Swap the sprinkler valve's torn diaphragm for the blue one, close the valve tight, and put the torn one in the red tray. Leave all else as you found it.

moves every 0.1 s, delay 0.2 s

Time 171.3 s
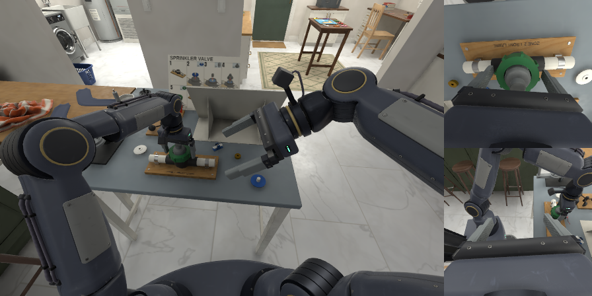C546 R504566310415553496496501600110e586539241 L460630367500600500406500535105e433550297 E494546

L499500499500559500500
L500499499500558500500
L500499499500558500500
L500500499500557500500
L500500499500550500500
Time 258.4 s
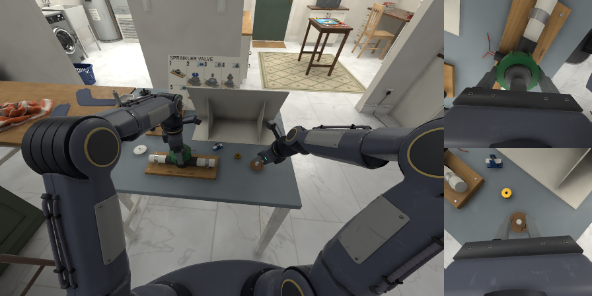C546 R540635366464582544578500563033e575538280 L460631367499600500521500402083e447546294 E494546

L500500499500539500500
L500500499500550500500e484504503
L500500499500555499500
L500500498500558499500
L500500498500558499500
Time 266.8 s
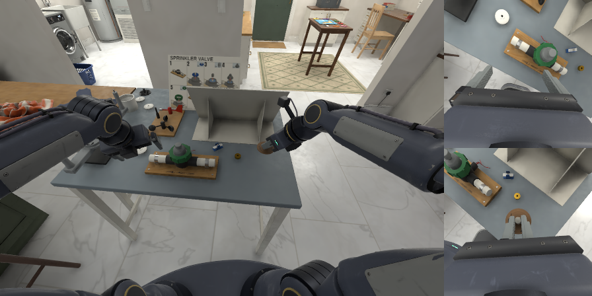C546 R541604354465583544579500562013e579535256 L438601343495590543594490531110e420535244 E494546

hold
hold
hold
B499497502
B496489507
B492478514
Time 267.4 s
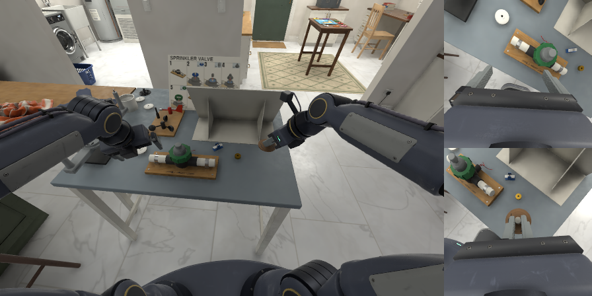C546 R541600353465583544578500562013e580535253 L438601343495590543594490531110e420535244 E494546

B488466521
B485455528
R502500499 B482447533
B480441536
B479438538
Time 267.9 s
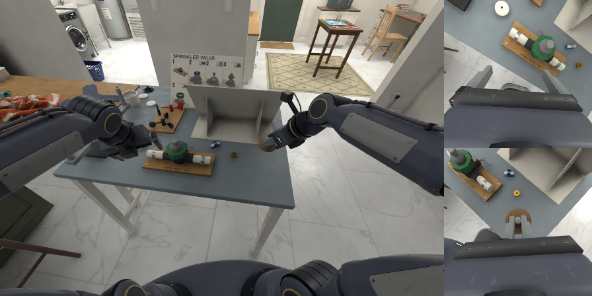C546 R541600352465583544578500562013e583535253 L439601343495590543594490531110e423535242 E494546

B480439538
B480440537
B482445534
B484453529
B487462524
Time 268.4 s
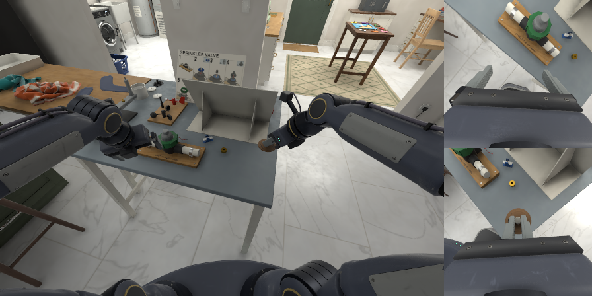C546 R541601353465583544578500562013e580535253 L438601343495590543594490531110e420535244 E494546

B490473517
R498499499 B495485509
B499493504
B500492506
B500484513
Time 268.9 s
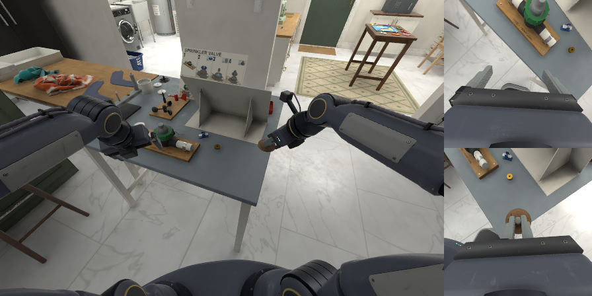C546 R540600353465583544578500562013e579535253 L438601343495590543594491531110e419535244 E494546

B501473521
B502463527
B502455534
B503449539
B504442545
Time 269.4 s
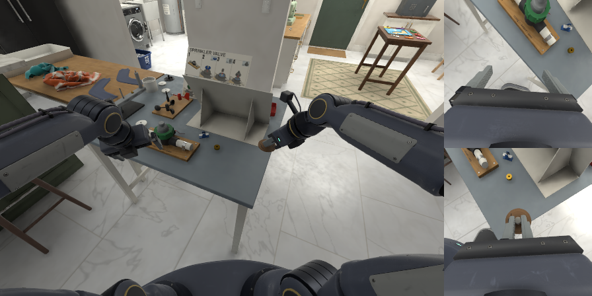C546 R541600353465583544578500562013e581535253 L438601343495590543594490531110e421535244 E494546

B504436548
B504433550
B504431552
B505431553
B505430554
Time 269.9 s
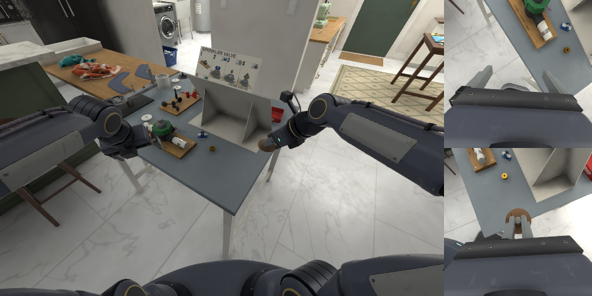C546 R541600352465583544578500562013e584535255 L438601343495590543594490531110e424535243 E494546

B505431553
B504434550
B504436548
B503443543
B503449539
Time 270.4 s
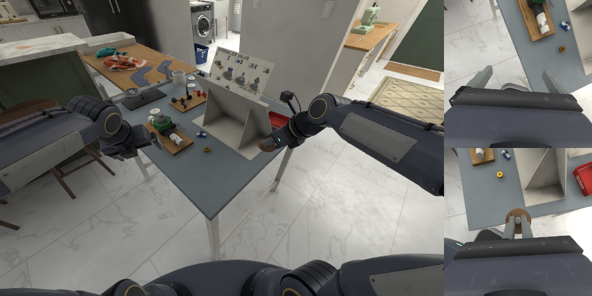C546 R541600353465583544578500562013e580535253 L438601343495590543594490531110e420535244 E494546

B502457533
B501465527
B501473520
B501483513
L499500499 B500493506
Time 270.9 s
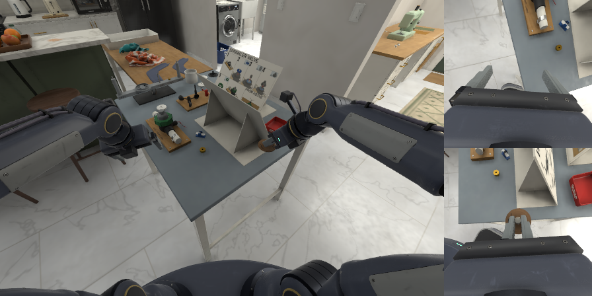C546 R540601352465583544578500562013e581535253 L438601343495590543594491531110e421535243 E494546

hold
hold
hold
hold
R506502504500501500500
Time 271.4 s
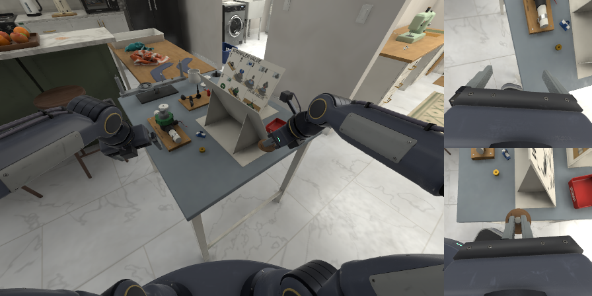C546 R541600352465583544578500562013e580535253 L438601343495590543594490532110e420535244 E494546

R512505511500502500500
R521510520500504500500
R528513527500506500500
R532516533500507500500
R534518538501507500500
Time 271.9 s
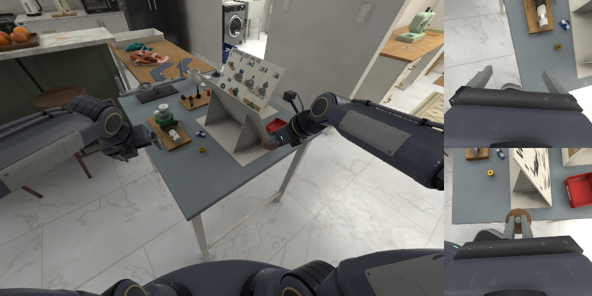C546 R545603357466583545580500560013e579535257 L438601343495590543594490531110e420535244 E494546

R533519540501507500500
R532518542501508499500
R529518544500508499500
R526518544500508500500
R523519545501508500500
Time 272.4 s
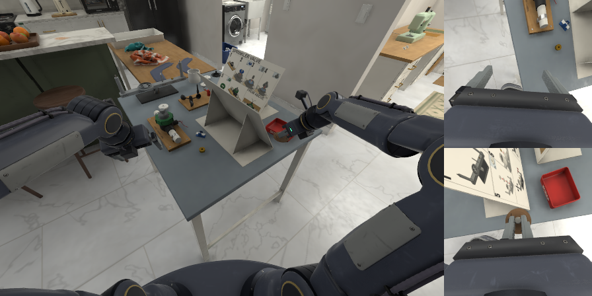C546 R563613378472583549587500549013e575537276 L438601343495590543594490531110e420535243 E494546

R521518547501508500500
R519518548501508500500
R516518549501508500500
R513516546501507500500
R509513539501506500500
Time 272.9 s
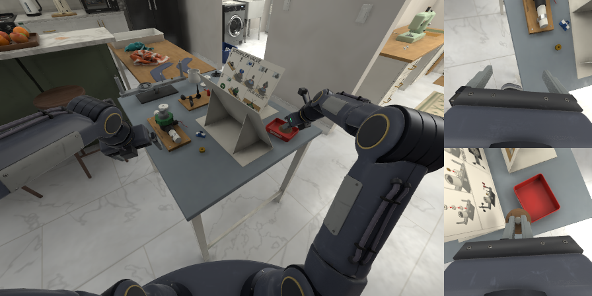C546 R575623402479583552593500536013e573547300 L438601343495590543594490531110e420535243 E494546

R506509529501505500500
R503505519
R502501510
R500499503500501500500
hold
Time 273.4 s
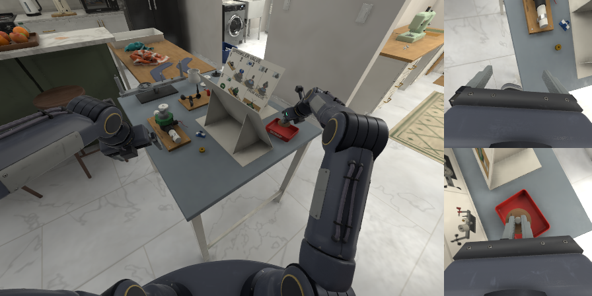C546 R580630420484583554596500527013e571561316 L438601343495590543594490531110e420535243 E494546

hold
R501505499
R502511500
R502518500
R502521499
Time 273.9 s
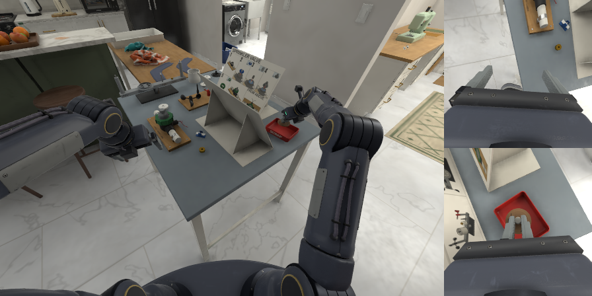C546 R580631422485583554596500526013e571562317 L438601343495590543594490531110e420535243 E494546

R501521499
R500518499
R500512499
R500508499
R499505499
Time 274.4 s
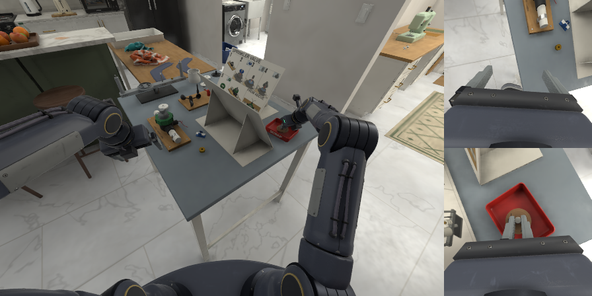C546 R581641422485583554596500527013e572566319 L438601343495590543594490531110e420535243 E494546

hold
hold
R499502499500500500520
hold
hold
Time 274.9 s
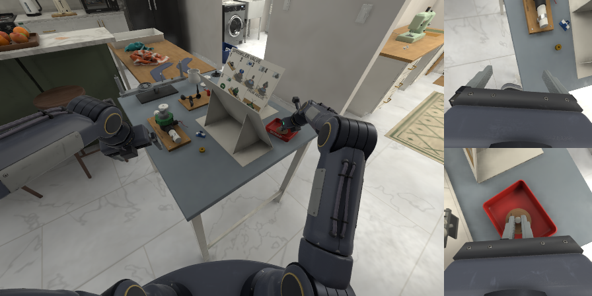C546 R581643423485582555596500526013e573566320 L438601343495590543594490531110e420535243 E494546

hold
hold
hold
R500498499
R500491499
R500481499
